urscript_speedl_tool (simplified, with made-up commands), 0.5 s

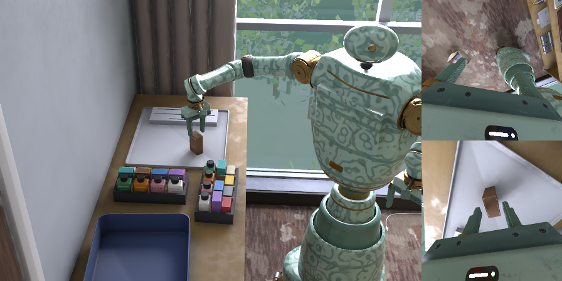R -60 1246 1861, 0 100 0, -83 0 -56, 47. L 590 1135 1247, 0 100 0, -66 0 76, 110. Base. Camera 1352, 0 57 82, 100 0 0

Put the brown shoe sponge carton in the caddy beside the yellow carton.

right: speedl(in_tool([0.002, 0.000, 0.031, 0.00, 0.00, 0.00]), a=5)
right: rq_move(146)
left: speedl(in_tool([0.000, 0.000, 0.000, 0.00, 0.00, 0.00]), a=5)
left: rq_move(0)
set_base([0.000, 0.000, 0.000])
